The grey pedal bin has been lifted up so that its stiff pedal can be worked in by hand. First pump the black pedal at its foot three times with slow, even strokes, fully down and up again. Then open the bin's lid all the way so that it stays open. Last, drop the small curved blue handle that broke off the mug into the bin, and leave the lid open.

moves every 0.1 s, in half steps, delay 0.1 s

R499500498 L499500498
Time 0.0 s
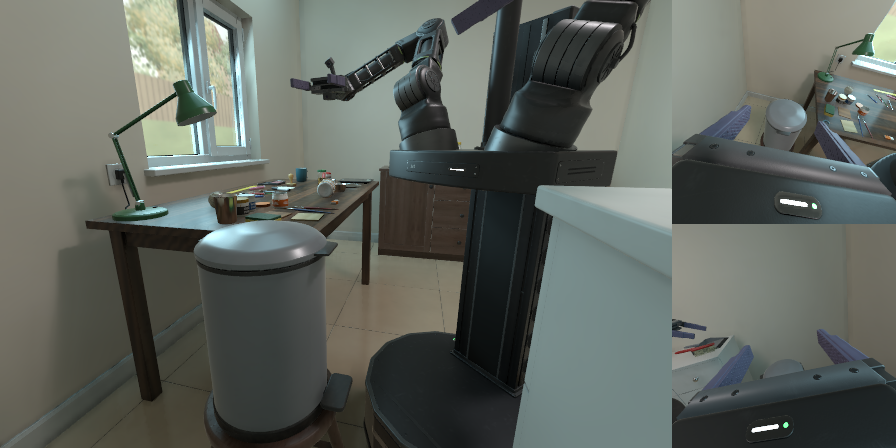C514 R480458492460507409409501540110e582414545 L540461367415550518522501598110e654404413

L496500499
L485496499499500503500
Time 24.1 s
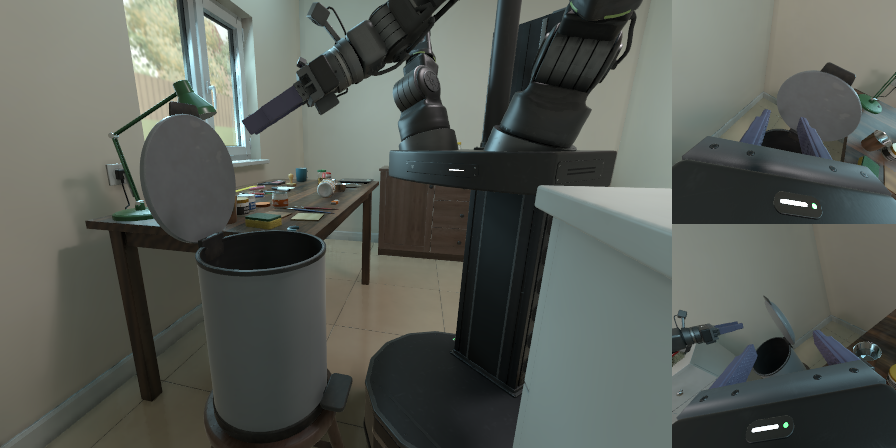C514 R461478479453546424425525561097e563400533 L468498381418557491486496599057e586415351

R474560475517520475500 L594520447505488473540
R477562476517520477497 L594520447506488475540
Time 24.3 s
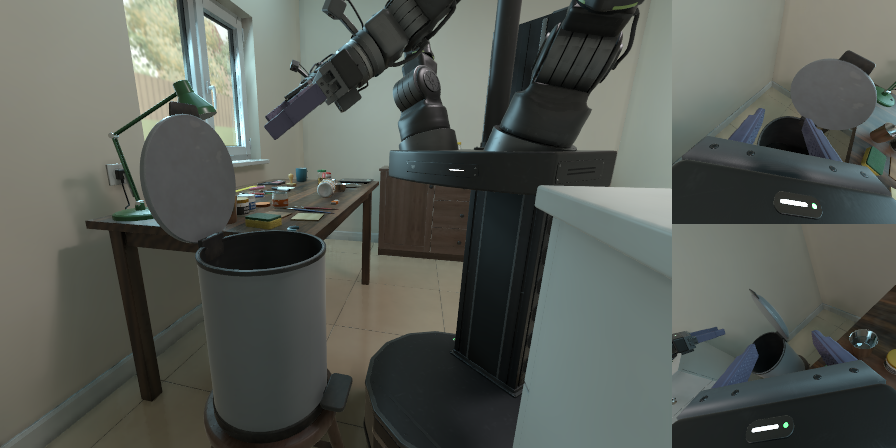C514 R458483477453552429431528567093e560399531 L475499377423563489483496598070e590411353

R481564477517522477500 L594520447504488475535
R488566477516522480497 L592520447504488473500
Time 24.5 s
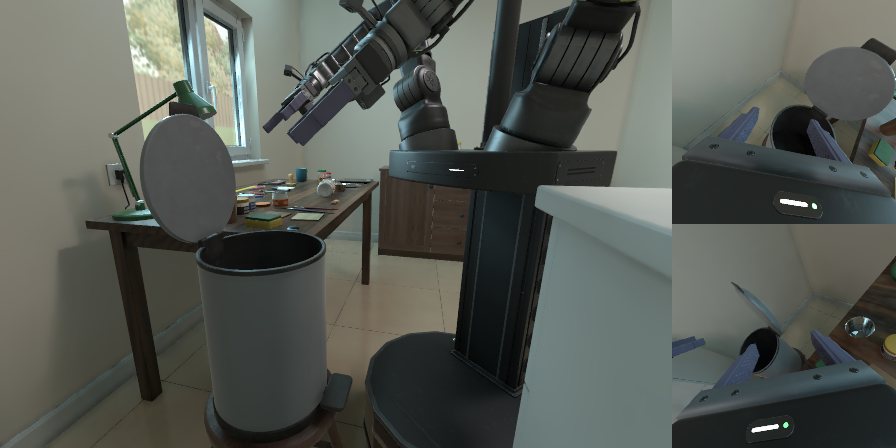C514 R455492474453563438441530575090e552396526 L488502369431571486477497597093e600402361

R493568479516524480500 L592520447504486473500
R497572480519524481496 L589518450504488475500
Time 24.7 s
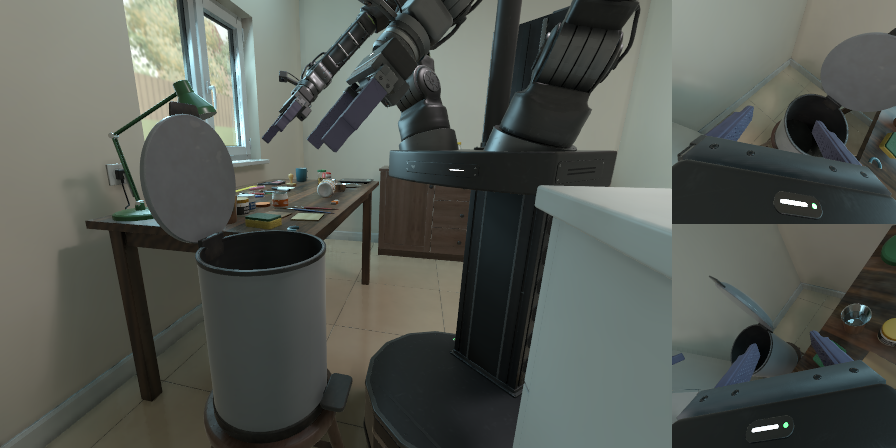C514 R454498472453568444448530580087e549395524 L495504365437576484473498596106e602400364

R502572482519524481500 L578516456504490480500
R507572485518524483496 L561512468503492484500
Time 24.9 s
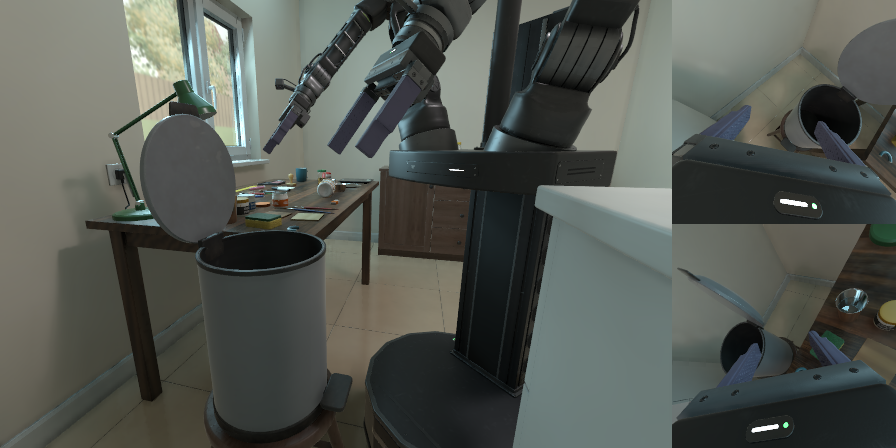C514 R454506470454576453458528586083e543394520 L505506359445581483469499595110e606397370

R511566488516522486500 L534506482
R516558490515520488500 L511502494501498496500
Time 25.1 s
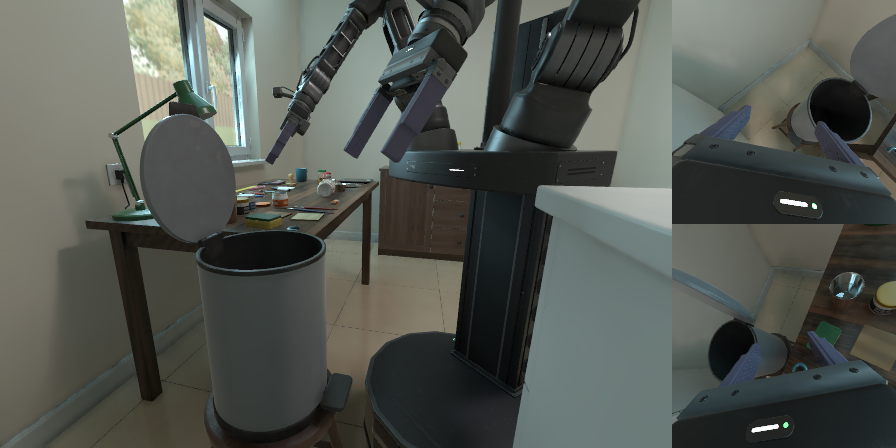C514 R454514468456581463468524591079e537394515 L510507356449584482466500594110e609395372

R518556492516520490497e455508469
R525560493516520490500e450514477
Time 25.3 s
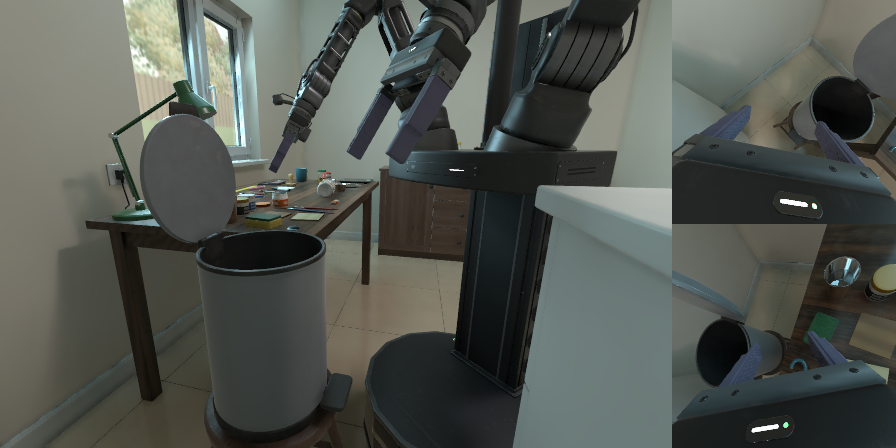C514 R456520467457585471476520595076e532395511 L511507356450585482466500594110e609395373

R530562496516522490500e447518474
R538562493518524492500
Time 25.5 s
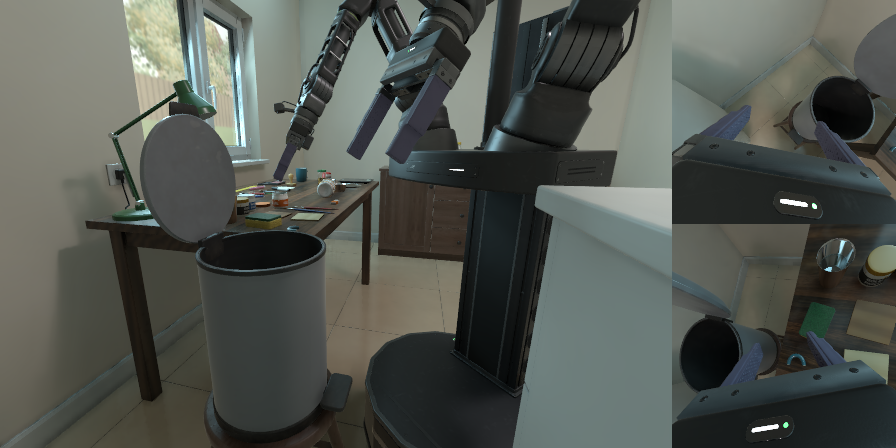C514 R459528466458588479484515598076e526396508 L510507356450585482466500594110e609395372

R547566494519526493500
R547558496518522496500
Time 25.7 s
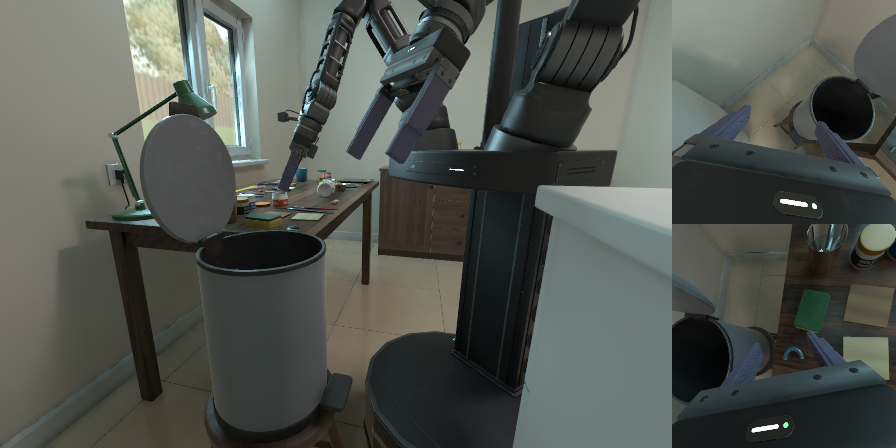C514 R464537465460591492497507600076e517400501 L510507356450585482466500594110e609395372

R540542501514518497500
R526522502508510499500
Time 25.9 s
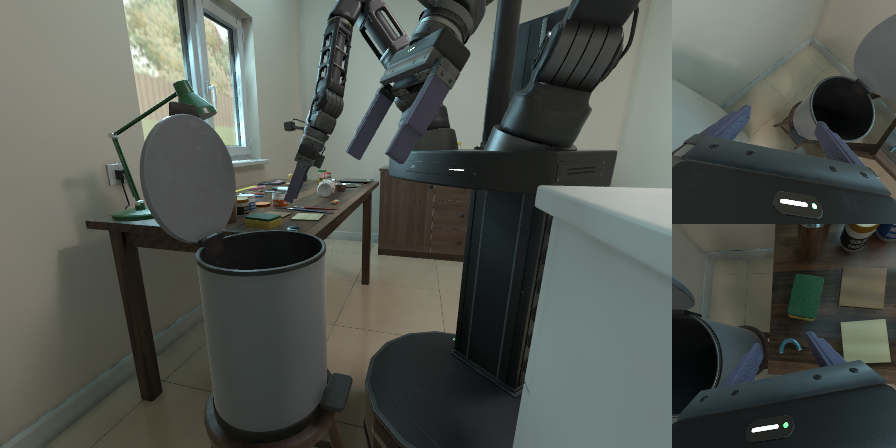C514 R469542465461592500504501600076e512403497 L510507356450585482466500594110e609395372

hold
hold
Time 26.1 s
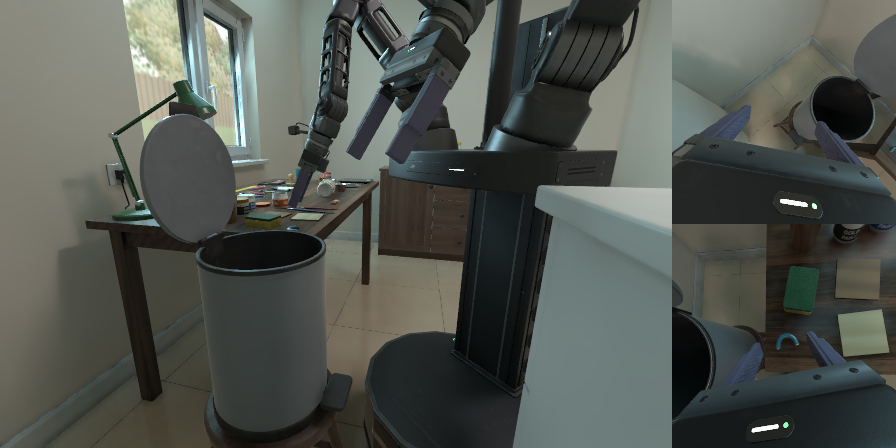C514 R470543465461592502505500600076e511403496 L510507356450585482466500594110e609395372

hold
hold
hold
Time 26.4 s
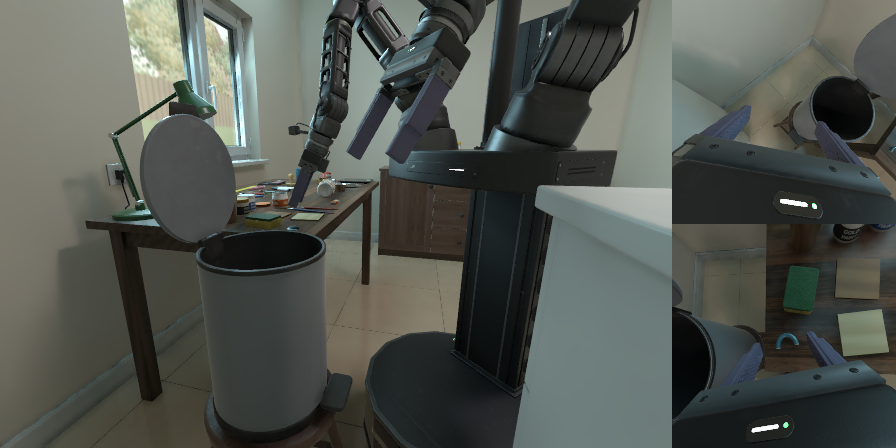C514 R470543465461592502505500600076e511403496 L510507356450585482466500594110e609395372

L501498504
hold
hold
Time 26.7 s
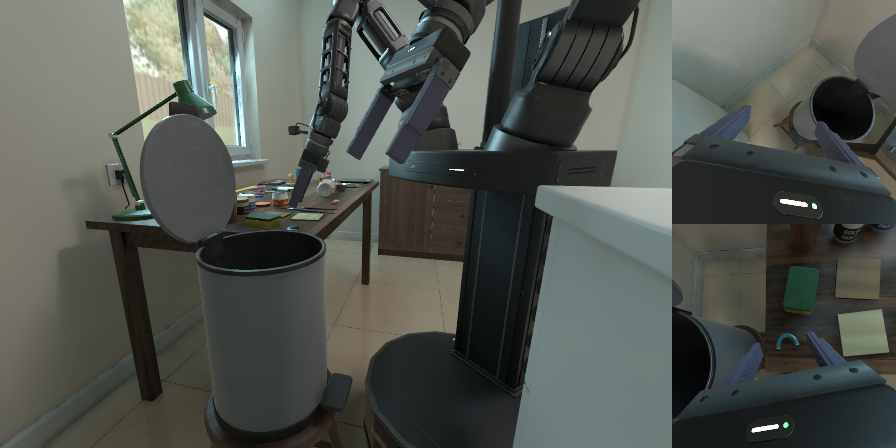C514 R470543465461592502505500600076e511403496 L510507356450585482466500594110e609395372

hold
R500520500
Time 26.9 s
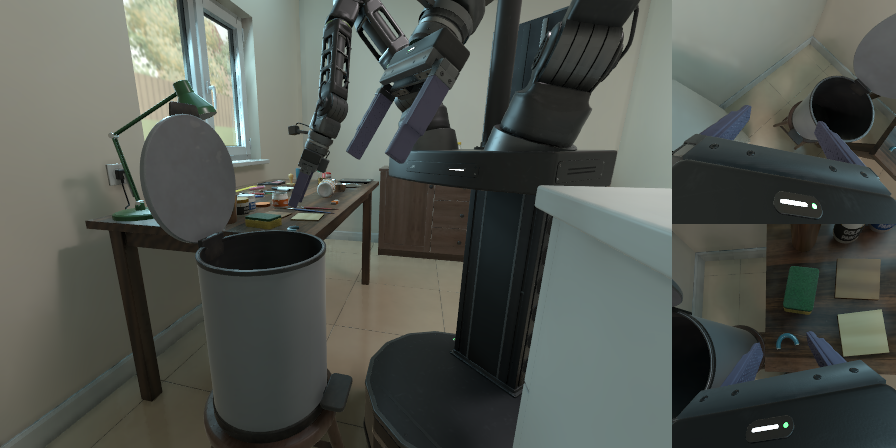C514 R470543465461592502505500600076e511403496 L510507356450585482466500594110e609395372

R496542501
R494560502
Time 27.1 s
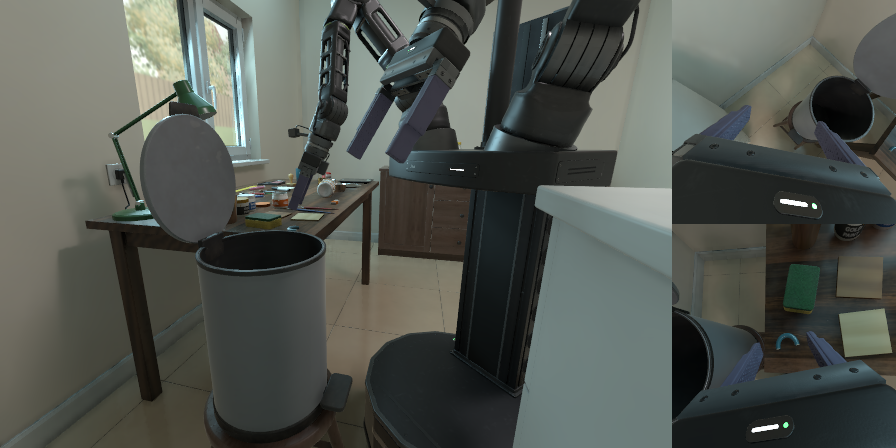C514 R470546465461592502505500600076e510404495 L510507356450585482466500594110e609395372

R496564501
R500554500
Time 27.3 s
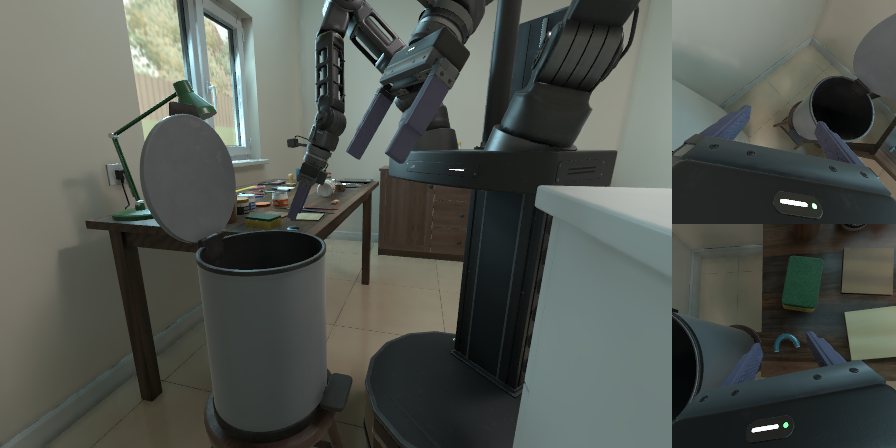C514 R468555465461592502505500600076e501413492 L510507356450585482466500594110e609395372

R502538499
R501524502
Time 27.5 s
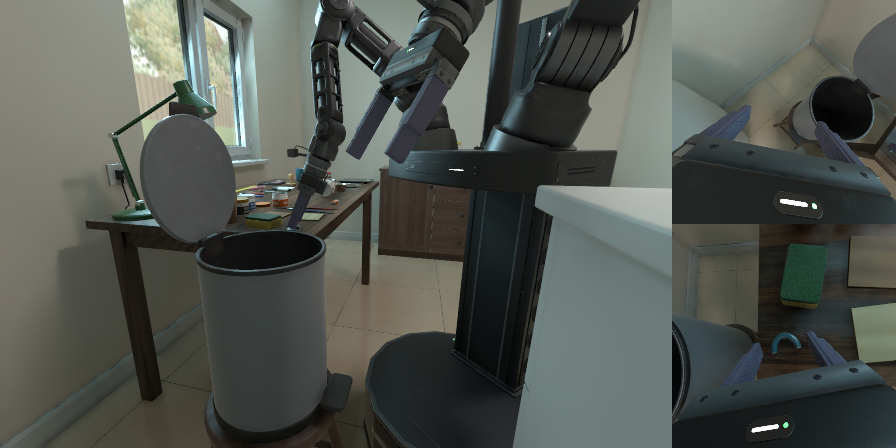C514 R468559465461592502505500600076e499415491 L510507356450585482466500594110e609395372

R501514502
R503506501
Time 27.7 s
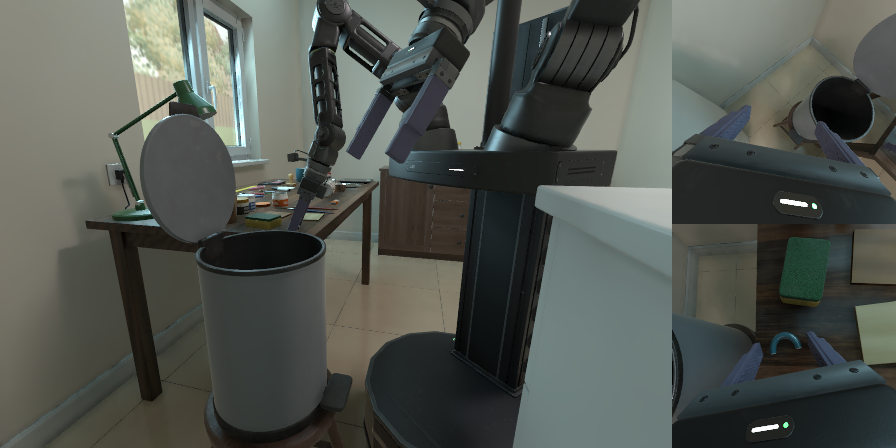C514 R468561465461592502505500600076e496419491 L510507356450585482466500594110e609395372

hold
hold
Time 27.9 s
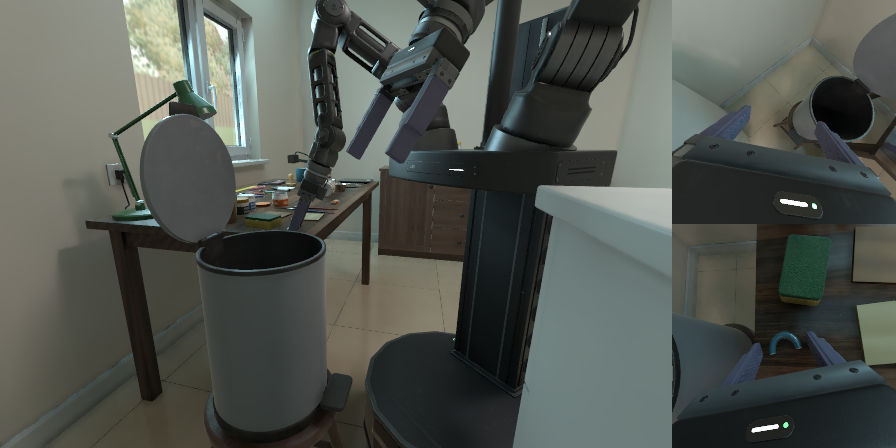C514 R468562465461592502505500600076e496419491 L510507356450585482466500594110e609395372

R500498500500500500460
R500498500500500500460
R501498502500500500460
hold
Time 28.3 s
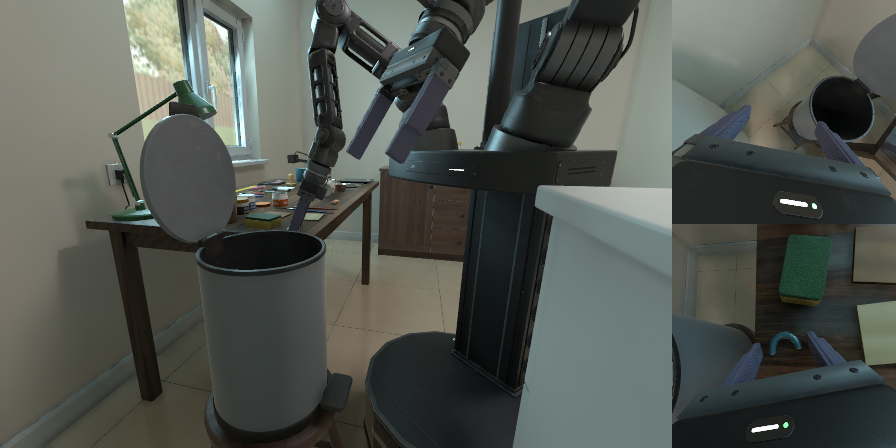C514 R468562465461592502505500600076e496419491 L510507356450585482466500594110e609395372

hold
R502500499500500500460
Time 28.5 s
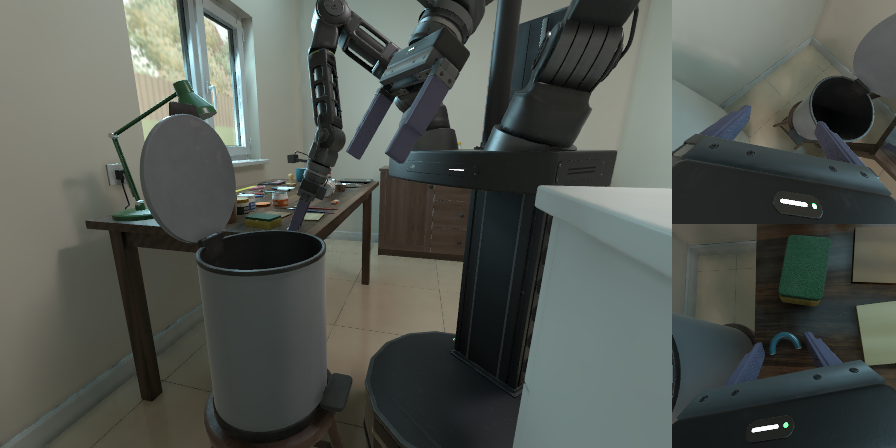C514 R468562465461592502505500600065e496419491 L510507356450585482466500594110e609395372

R502498499500500500460
R502498499500500500490
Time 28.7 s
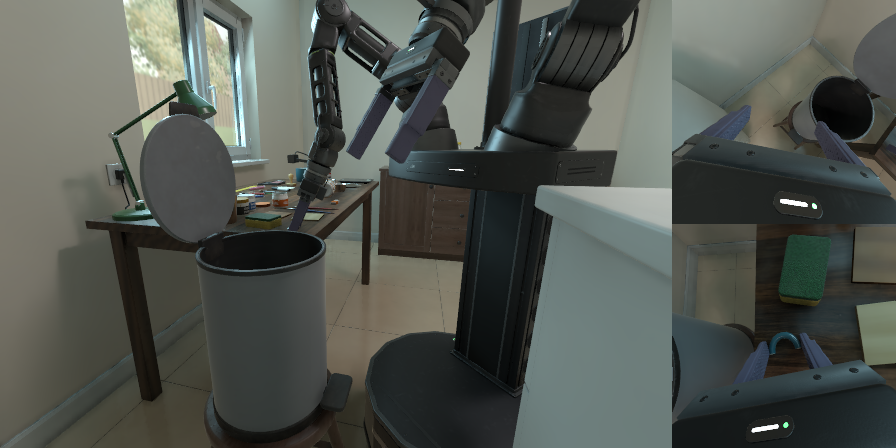C514 R468562465461592502505500600053e496419491 L510507356450585482466500594110e609395372

R501500502500500500490
R501500502500500500490
R503498501500500500490
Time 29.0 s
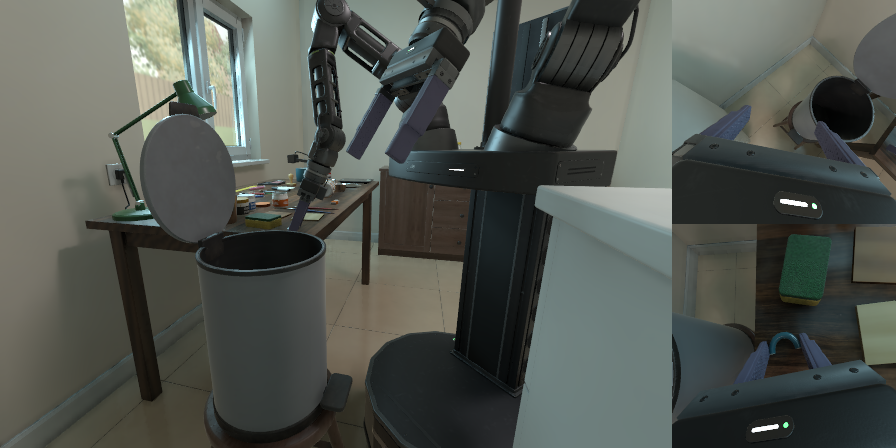C514 R468562465461592502505500600053e496419491 L510507356450585482466500594110e609395372

hold
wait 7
R503484501
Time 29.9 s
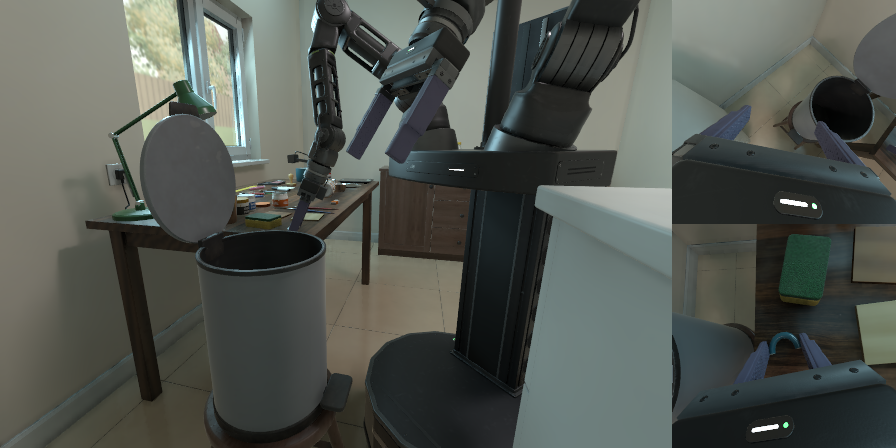C514 R469562465461592502505500600053e496419491 L510507356450585482466500594110e609395372

R503466501
R503450501
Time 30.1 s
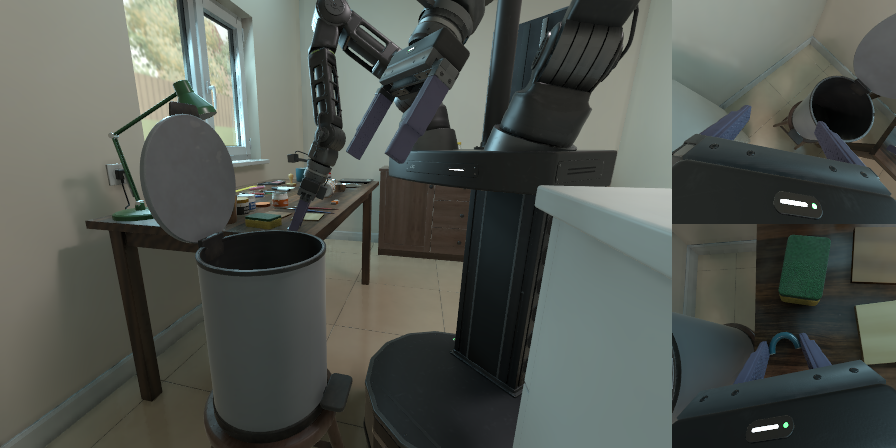C514 R469560465461592502505500600053e497418491 L510507356450585482466500594110e609395372

R500442500
R502460499
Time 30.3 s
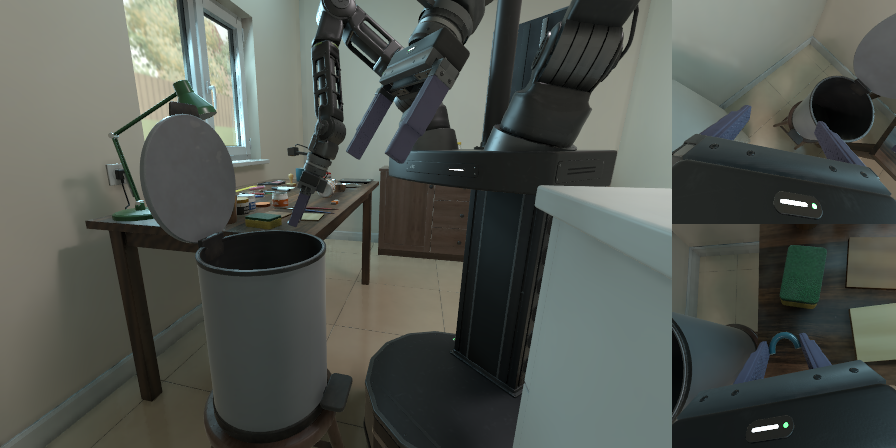C514 R469553465461592502505500600053e503410493 L510507356450585482466500594110e609395372

hold
hold
